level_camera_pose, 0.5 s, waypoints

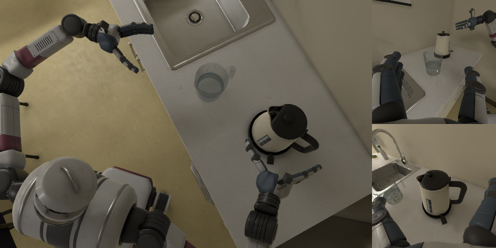R 284 865 96, 39 32 86, 91 0 -41, 126, tips 0 -102 125, 23 103 129, 0 103 129, -23 102 128. L -151 908 451, 95 8 -30, -31 8 -95, 126, tips 0 76 145, 23 -74 146, 0 -74 147, -23 -74 147. Camera 1135, 0 98 21, 100 0 0
R571716274539532586591500459126t500500500i500500500m500500500r500500500 L462727363595508470469508405126t500500500i500500500m500500500r500500500

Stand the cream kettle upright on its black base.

R570710272538538584591500459126
